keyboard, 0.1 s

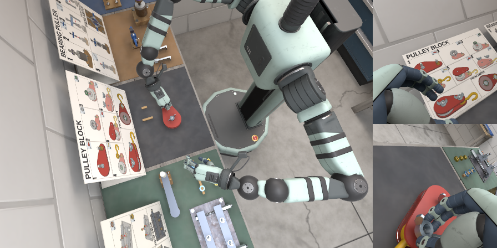R -88 916 382, 0 100 0, 57 0 -82, 14, tips 11 25 104, 20 52 105, 6 50 105, -8 36 46. L 35 743 103, -40 73 55, 91 40 13, 36, tips 12 -15 104, 20 -64 105, 5 -64 105, -8 -34 55. Base. Camera 957, 1 95 30, 100 -1 0

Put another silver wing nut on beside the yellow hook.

R> e11 x14
